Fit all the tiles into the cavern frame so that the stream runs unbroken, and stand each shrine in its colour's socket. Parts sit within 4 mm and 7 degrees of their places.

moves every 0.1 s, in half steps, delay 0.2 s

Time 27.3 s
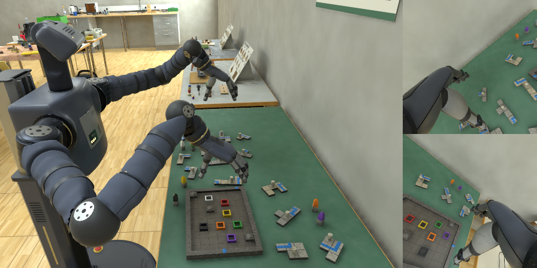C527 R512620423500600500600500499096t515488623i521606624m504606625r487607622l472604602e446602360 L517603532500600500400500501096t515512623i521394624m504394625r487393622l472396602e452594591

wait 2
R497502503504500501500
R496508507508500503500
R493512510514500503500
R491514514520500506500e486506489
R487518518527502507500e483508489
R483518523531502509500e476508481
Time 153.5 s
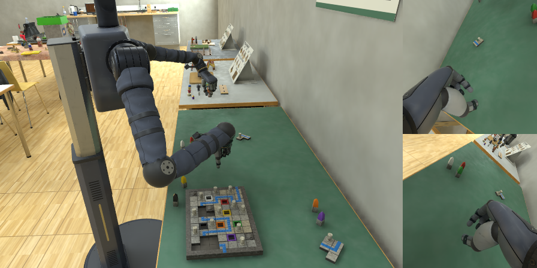C527 R515666512497600500504500600009t515530624i515564625m506543574r490540566l479539560e468619427 L507647668500600500430500571008t515470624i515436626m506457574r490460566l479461560e427579650

R547500613500564497500
R546500615499564499500e503530632
R546498615499562499500e533506613
R546500615497562497500e553488602
R547502613497562497500e563474606
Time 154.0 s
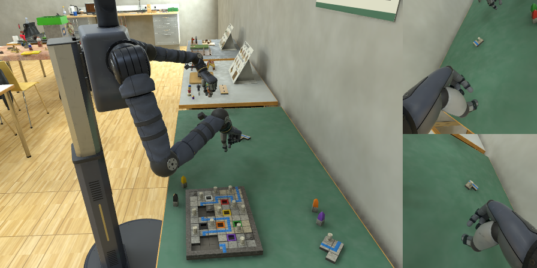C527 R527666544498600501560500580009t515530624i515564625m506543574r490540566l479539560e467632461 L507647668500600500430500571008t515470624i515436626m506457574r490460566l479461560e427579650

R547502613500562497500e567462614
R546500612500562497500e560448626
R542502602499556499500e552434626
R535506584499546499500e542426613
R525510557499534499500e526436586
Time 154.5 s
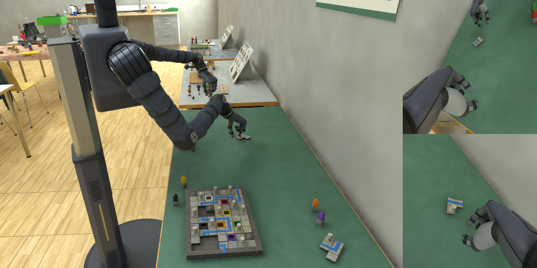C527 R540666576499600501594500534009t515529624i515564625m506543574r490540566l479539560e483624493 L507647668500600500430500571008t515470624i515436626m506457574r490460566l479461560e427579650

R515516530499520499500e514460554
R507516510499508499500e505482525
hold
hold
hold
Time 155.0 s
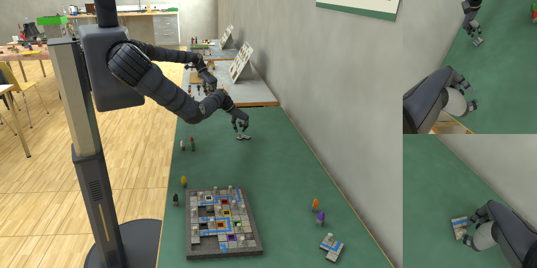C527 R546669590500600500600500508009t515529624i515564625m506543574r490540566l479539560e490610513 L507647668500600500430500571008t515470624i515436626m506457574r490460566l479461560e427579650

R499522499e501496501
R499538499500502500500e504492504
R499528499e501494501
hold
hold
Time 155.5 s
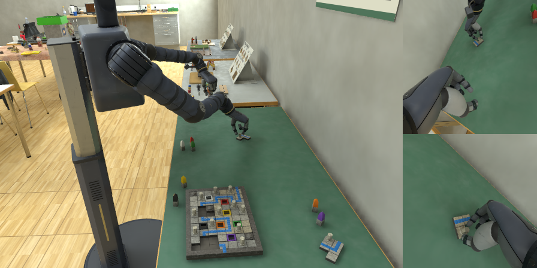C527 R546674590500600500600500507009t515529624i515564625m506543574r490540566l479539560e490609514 L507647668500600500430500571008t515470624i515436626m506457574r490460566l479461560e427579650

hold
Rt500504500i500496500
R500502500t500505500e507496499
Rt500505500i500495500e510494499
R501502499t500505500i500495500
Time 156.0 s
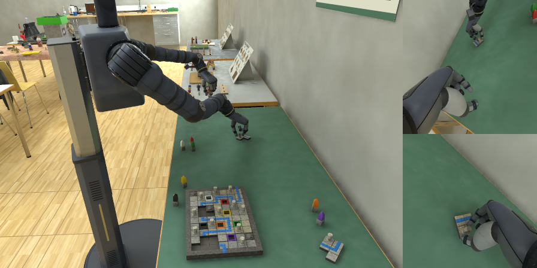C527 R545674590500600500600500507007t515531624i515562625m506543574r490540566l479539560e491608514 L507647668500600500430500571008t515470624i515436626m506457574r490460566l479461560e427579650

Rt500501500i500499500
Rt501507498i501493498m500500499r500500499l500500499
Rt501514495i502487495m500500497r500500497l501500497
Rt502517493i503484493
R500498500t502516494m500500497r500500497
R497486494500498500500t502517494i503483494m500500497r500500497l501500497e514500480
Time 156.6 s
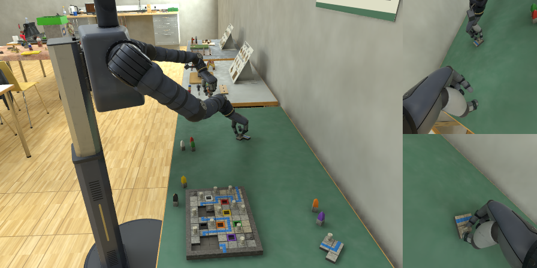C527 R545675590500600500600500507001t515535624i516559625m506544572r491540563l479539557e491608514 L507647668500600500430500571008t515470624i515436626m506457574r490460566l479461560e427579650

R496472484500492500500m500500497e527504459
R492456466501484501500m500500497r500500497e527520428
R485442448501476501500m500500497r499500497l500500498
R478442423500466500500
R471454402500456500500m500500497r500501498l500500498
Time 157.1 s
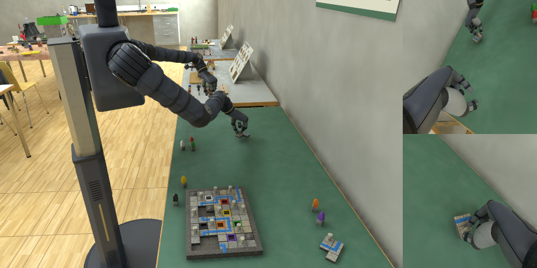C527 R544666583500600500598500518001t515535624i516558625m506544567r491540559l479539554e497612499 L507647668500600499430500571008t515470624i515436626m506457574r490460566l479461560e427579650

R467470389500448500500
R464486384499446501500m500500497r500501499l500501499e515490339
R464498381499444501500e508472340
R464502381500444500500m500501498r499501499l500501499e501456344
R463500380500444500500
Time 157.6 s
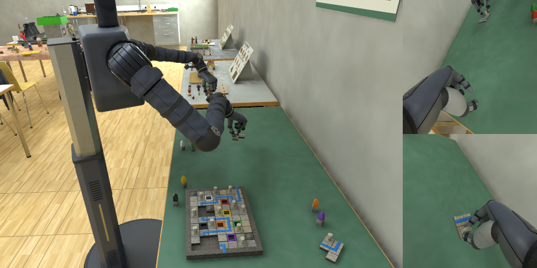C527 R536658556501600500583499556001t515535624i516558625m506544564r490541557l479540552e502614466 L507647668500600500430500571008t515470624i515436626m506457574r490460566l479461560e427579650

R463500380500444503500
R464500381500444503500r500502499l500501499
R464500381501444501500
R468500385501446501500
R471500394501450501500
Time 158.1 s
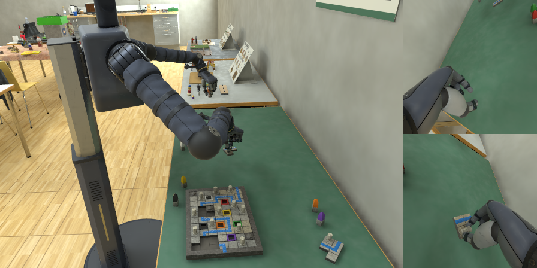C527 R525659520501600500538499593002t515535624i516558625m506545562r490543556l478541551e499591421 L507647668500600500430500571008t515470624i515436626m506457574r490460566l479461560e427579650

R474500399500454500500
R474500402500456500500
R474500402501456501500
R474500399501454501500
R472500392500450500500
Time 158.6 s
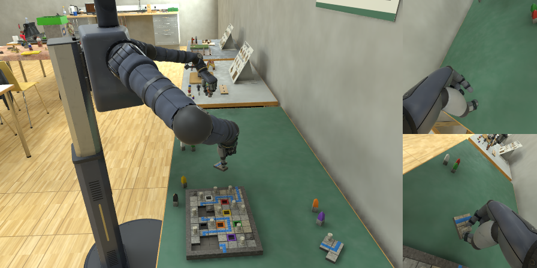C527 R517659492501600501494499600002t515535624i516558625m506545562r490543556l478541551e492571406 L507647668500600500430500571008t515470624i515436626m506457574r490460566l479461560e427579650

R470502387500446500500
R468502382500444500500
R468500385501446501500
R470500390501450501500
R474512405499458501500
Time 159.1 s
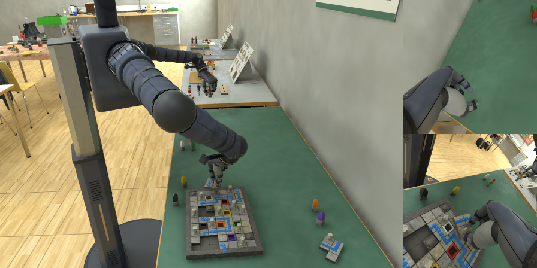C527 R508659462501600502447498585002t515535624i516558625m506545562r490543556l478541551e484559398 L507647668500600500430500571008t515470624i515436626m506457574r490460566l479461560e427579650

R482530431497468500500
R490540459499480501500
R499536482
R500528494500498500500
R499518499
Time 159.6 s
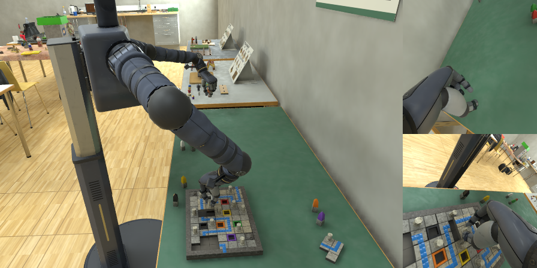C527 R504665446499600502428498569002t515535624i516558625m506545562r490543556l478541551e483558398 L507647668500600500430500571008t515470624i515436626m506457574r490460566l479461560e427579650

R500510500
R500504500499500499500
hold
Rt504517494
hold
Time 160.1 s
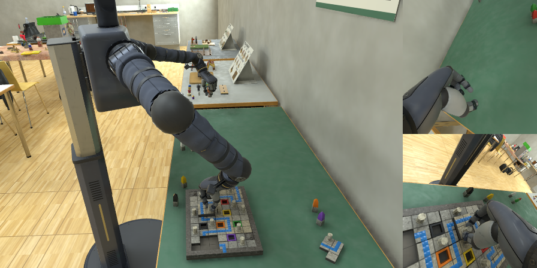C527 R503668446500600502427499569002t515535624i516558625m506545562r490543556l478541551e484561399 L507647668500600500430500571008t515470624i515436626m506457574r490460566l479461560e427579650

R503498500501500501500
R504498501503500506500
R504502501
R501508501500500503500
R500510500
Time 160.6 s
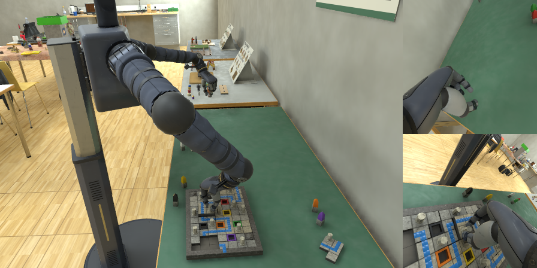C527 R504668446497600503427496569002t516535624i516558625m506545562r490543556l478541551e485563399 L507647668500600500430500571008t515470624i515436626m506457574r490460566l479461560e427579650

R499510499
R499510499
R500510500
R500508500
hold
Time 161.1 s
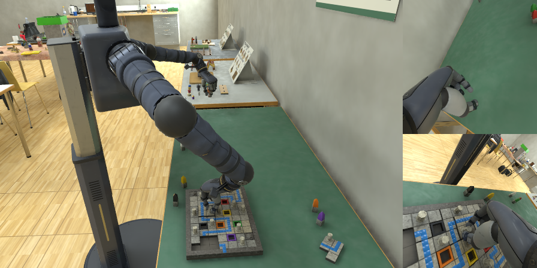C527 R504671446497600503428495569002t516535624i516558625m506545562r490543556l478541551e485565400 L507647668500600500430500571008t515470624i515436626m506457574r490460566l479461560e427579650

Rt502517494
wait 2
Rt501509498i501491497
Rt501500500i500499500
Rt500498500i500502500
Rt500498500i500503500
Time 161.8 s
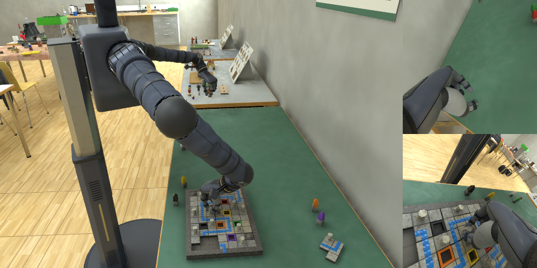C527 R504672446497600503428496569002t515534624i516559625m506545562r490543556l478541551e485565400 L507647668500600500430500571008t515470624i515436626m506457574r490460566l479461560e427579650

Rt501497500i500503500
hold
Rt500499500i499502500m500500502r500499502l500499501
Rt499499500m500499505r500498504l500499503
Rm500497506r500499503l501498506
Rm500499507r500499506
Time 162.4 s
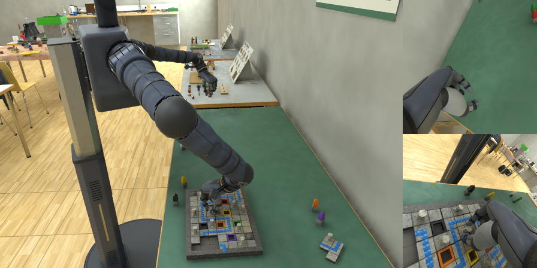C527 R504672446497600503428496569008t516531624i515563626m506545564r490542558l478541552e485565400 L507647668500600500430500571008t515470624i515436626m506457574r490460566l479461560e427579650

R500494500l500500502
R500482500m500501504l500500502
R504470499500504500500r500500502
R509464497500508500500m500500502r500500502l501499503
R526470492500518500500m500500502r500500502l500500502
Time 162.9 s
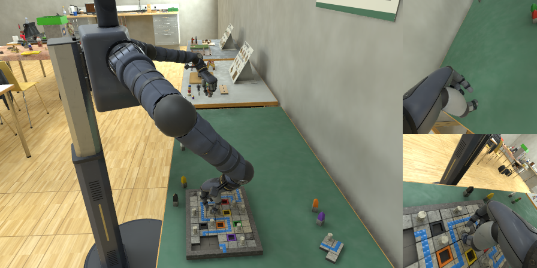C527 R504668446497600503428496570009t515530624i515564626m507543572r490541564l478539557e485562399 L507647668500600500430500571008t515470624i515436626m506457574r490460566l479461560e427579650

R548486483500534500500l500500502
R569498476500550500500r500499501
R584502471499562499500
R592500468499568499500l501500500
R595498468499568499500
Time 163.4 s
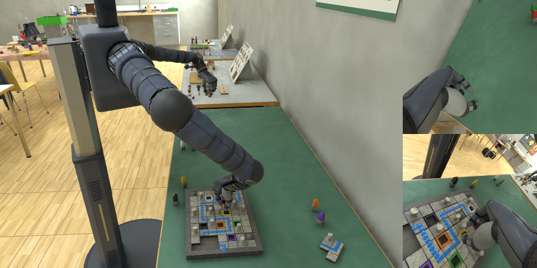C527 R519664441498600503459496591008t515530624i515564626m507543574r490540566l478539560e484560399 L507647668500600500430500571008t515470624i515436626m506457574r490460566l479461560e427579650

R596500469499570499500
R596500469499570499500
R595500468499570499500
R596500469499570499500
R596500469497570500500e514514511
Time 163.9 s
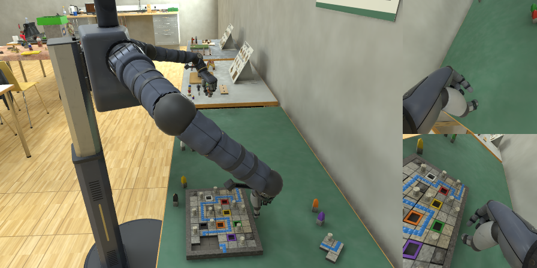C527 R543664433500600503517497598008t515530624i515564626m507543574r490540566l479539560e485563400 L507647668500600500430500571008t515470624i515436626m506457574r490460566l479461560e427579650

R596500469497570500500e524514516
R596500469499570499500
R596502469497570500500
R595502468497570500500
R595500471497570500500
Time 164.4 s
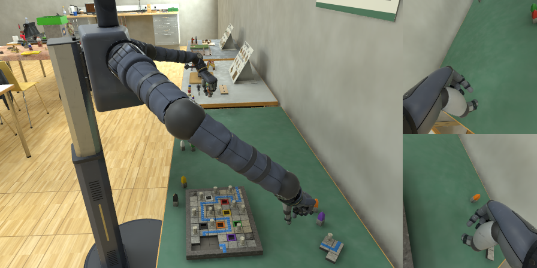C527 R572664423500600501579499561008t515530624i515564626m507543574r490540566l479539560e492569405 L507647668500600500430500571008t515470624i515436626m506457574r490460566l479461560e427579650

R586504474497564500500
R575510479499552499500
R555518485499536499500
R531524492496520499500
R513520496496510499500
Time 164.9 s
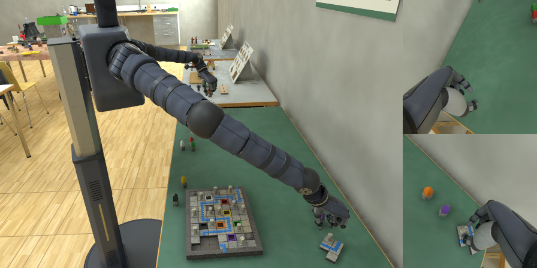C527 R593667417499600501599500513008t515530624i515564626m507543574r490540566l479539560e504575417 L507647668500600500430500571008t515470624i515436626m506457574r490460566l479461560e427579650

hold
R500502500500500500500
hold
hold
hold
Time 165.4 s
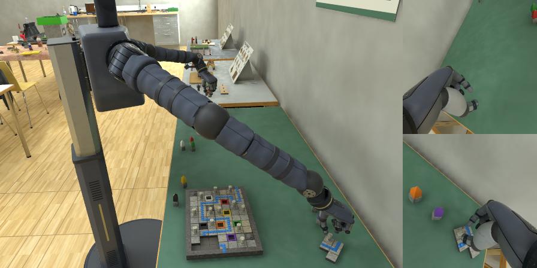C527 R595669416500600500600500509008t515530624i515564626m507543574r490540566l479539560e506577420 L507647668500600500430500571008t515470624i515436626m506457574r490460566l479461560e427579650

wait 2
Re490512496
hold
R499500499e487516496
Re484518496
Re486518497
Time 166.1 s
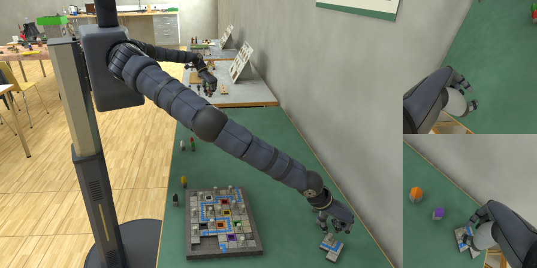C527 R595669416500600500600500509008t515530624i515564626m507543574r490540566l479539560e504580419 L507647668500600500430500571008t515470624i515436626m506457574r490460566l479461560e427579650

Re489518500
Re489520500
Re489520500
Re489520503
Re490522504
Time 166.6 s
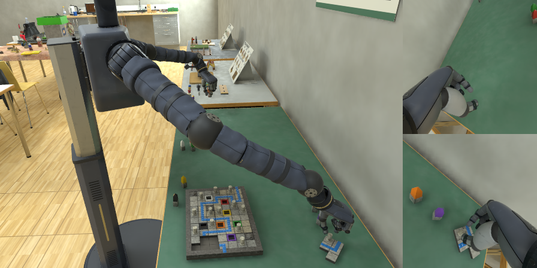C527 R595669416500600500600500509008t515530624i515564626m507543574r490540566l479539560e501585419 L507647668500600500430500571008t515470624i515436626m506457574r490460566l479461560e427579650

R500500500e489522506
Re490524507
Re490524510
Re491524511
Re490522513
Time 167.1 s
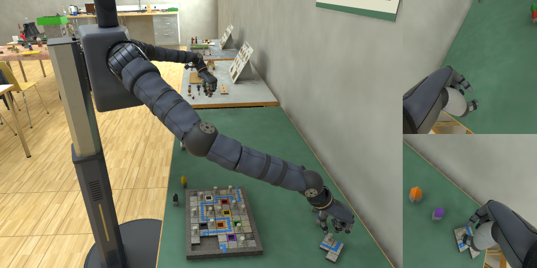C527 R595669417500600500600500509008t515530624i515564626m507543574r490540566l479539560e499590420 L507647668500600500430500571008t515470624i515436626m506457574r490460566l479461560e427579650

Re491526514
Re493526518
Re494526520
R500498500e496524521
Re497524523
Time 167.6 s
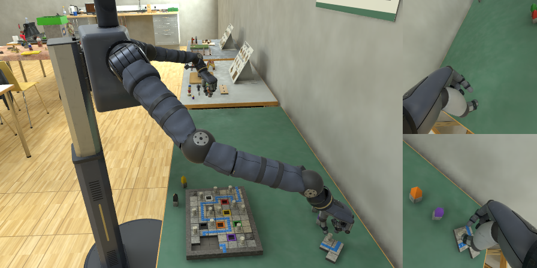C527 R595669416500600500600500509008t515530624i515564626m507543574r490540566l479539560e496599425 L507647668500600500430500571008t515470624i515436626m506457574r490460566l479461560e427579650

hold
hold
hold
hold
R500520500499500499500
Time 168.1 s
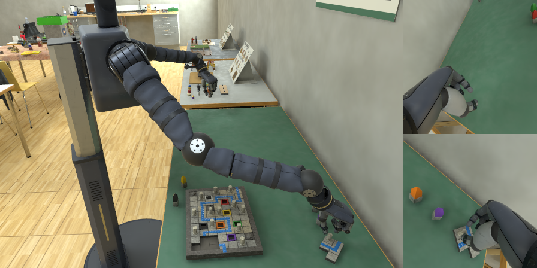C527 R595669416500600500600500509008t515530624i515564626m507543574r490540566l479539560e496602428 L507647668500600500430500571008t515470624i515436626m506457574r490460566l479461560e427579650

R499538499
R497530500
R500510500
hold
hold
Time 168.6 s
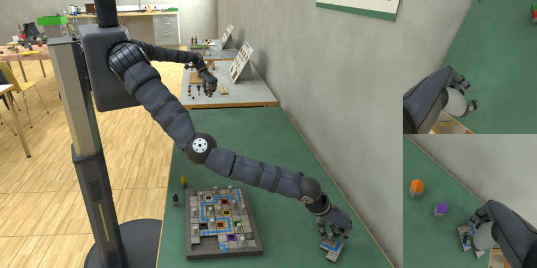C527 R595675416500600500600500509008t515530624i515564626m507543574r490540566l479539560e498602430 L507647668500600500430500571008t515470624i515436626m506457574r490460566l479461560e427579650

R500500500t500504500i501495500
R500502500t500505500i501494500
R500502500t500505500i501494500
Rt500502500i500495500
Rt500506498i501493497r500500499l500500499
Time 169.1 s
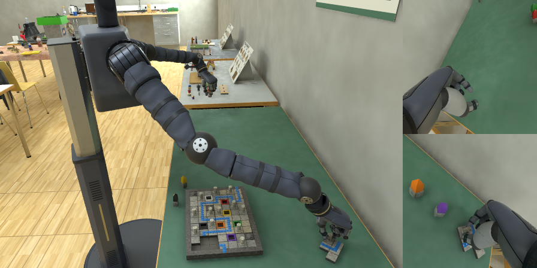C527 R595675416500600500600500509004t515533625i516560626m507543574r490540566l479539560e498602431 L507647668500600500430500571008t515470624i515436626m506457574r490460566l479461560e427579650

Rt501512496i502487495m500500497r500500497l500500497
Rt502518494i503483493
Rm500500497r500500497
R500498500t502518494m500500497r500500497l501501498
R494488500500502500500m500500497l501501498
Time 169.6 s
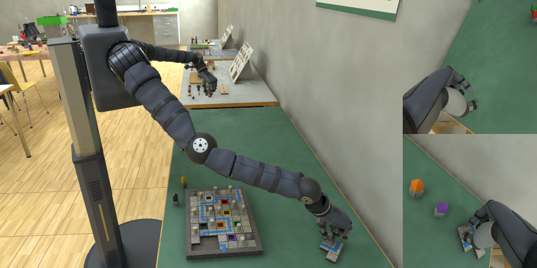C527 R595675416500600500600500509002t515534624i516558625m507543571r490540563l479539557e498603431 L507647668500600500430500571008t515470624i515436626m506457574r490460566l479461560e427579650

R484474498500504500500m500500497r500500497l501501498
R465456498500510500500m500500497r500500497l500500498
R448442501501514499500e417508439
R428442504501518499500m500500497r500501497l500500498e407504440
R408452504500524500500e396502443
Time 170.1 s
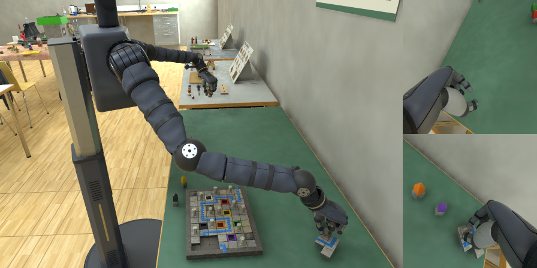C527 R589668416500600499600500503001t515534624i516558625m507544567r490540559l479540554e490604424 L507647668500600500430500571008t515470624i515436626m506457574r490460566l479461560e427579650

R392466505500530500500m500500497l500501498e389506455
R381484505500532500500e384518477
R377496503500534500500m500501498r499501499
R373500502501534501500
R374500501500534503500
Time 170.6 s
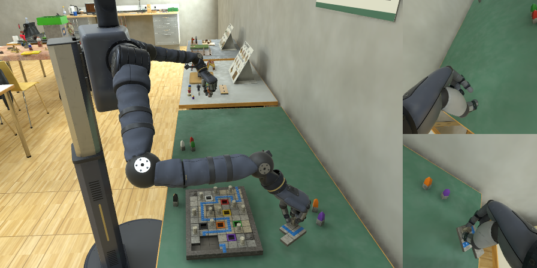C527 R562659417502600499598498478002t515534624i516558625m507544564r491541557l478541552e461606411 L507647668500600500430500571008t515470624i515436626m506457574r490460566l479461560e427579650

R374502501499536501500r500502499l500501499
R376504502499536501500
R374504503499534501500
R381508502499532501500e394500554
R398524502501528501500e412498556
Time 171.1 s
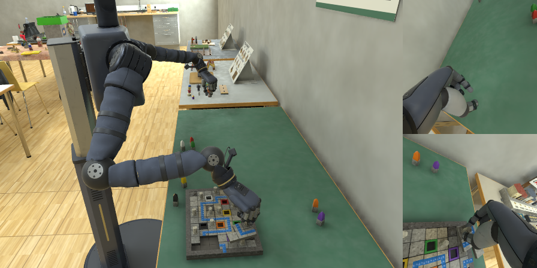C527 R527658418502600498585498448002t515534624i516558625m507545563r490543556l478542551e428613418 L507647668500600500430500571008t515470624i515436626m506457574r490460566l479461560e427579650

R422540501501522501500e435502553
R453540501500514503500
R477532500
R494522500
R497514500
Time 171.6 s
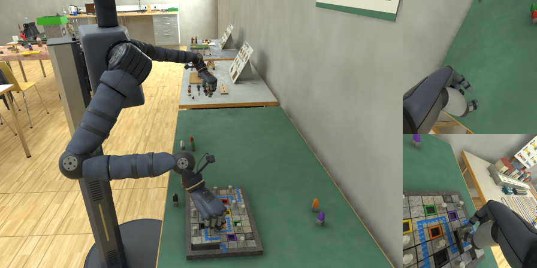C527 R506666418501600498573498432002t515534624i516558625m507545563r490543555l478542551e406613432 L507647668500600500430500571008t515470624i515436626m506457574r490460566l479461560e427579650

R500506500
R500502500
hold
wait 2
R500500500497498503500
R500502500497496506500
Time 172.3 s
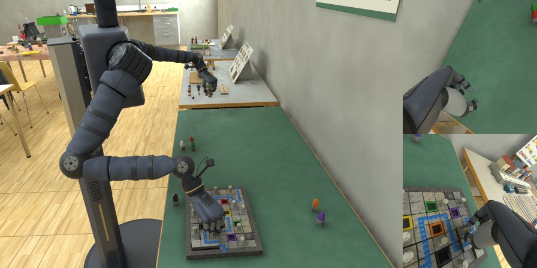C527 R506668418500600498573498432002t515534624i516558625m507545563r490543555l478542551e406614433 L507647668500600500430500571008t515470624i515436626m506457574r490460566l479461560e427579650

R500506500
R500508500
R500510500
R500510500
R500510500
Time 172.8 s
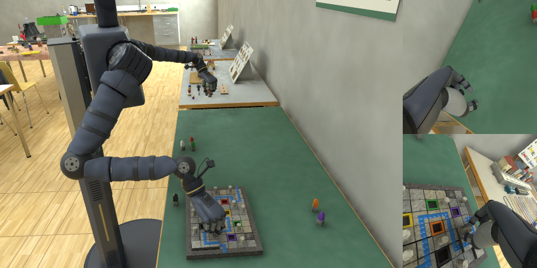C527 R506669418498600497574499433002t515534624i516558625m507545563r490543555l478542551e407614432 L507647668500600500430500571008t515470624i515436626m506457574r490460566l479461560e427579650

R500508500
hold
hold
Rt501516495i502485495
Rt500507498i501493498
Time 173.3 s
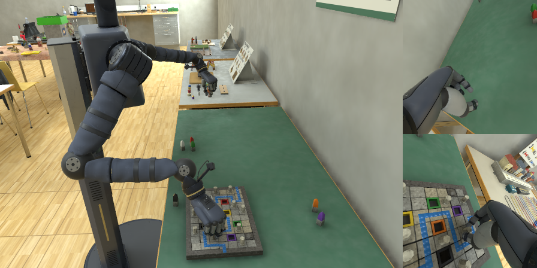C527 R506672418498600497574499433002t515534624i516558625m507545563r490543555l478542551e408615433 L507647668500600500430500571008t515470624i515436626m506457574r490460566l479461560e427579650

Rt500499500i500500499
Rt500498500i500501500
Rt501497500i500503500
Rt500497500i499503500
hold
